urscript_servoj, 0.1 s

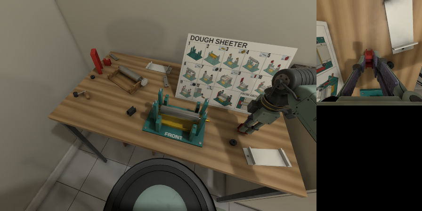R joints 107 95 -85 112 -83 93 114, 517 -354 847, 0 0 -100, -95 32 0, 19. Torso joints 618. Base. Head 2 52. Camera 231 2 1340, 62 2 -79, 3 -100 0
servoj([1.8627, 1.6536, -1.4778, 1.9514, -1.4570, 1.6296, 1.9937])
rq_move(215)
set_torso([0.618])
set_base([0.000, 0.000, 0.0000])
set_head([0.0274, 0.9071])

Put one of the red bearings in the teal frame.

servoj([1.8563, 1.6905, -1.4214, 1.9505, -1.4014, 1.6679, 1.9219])
rq_move(234)
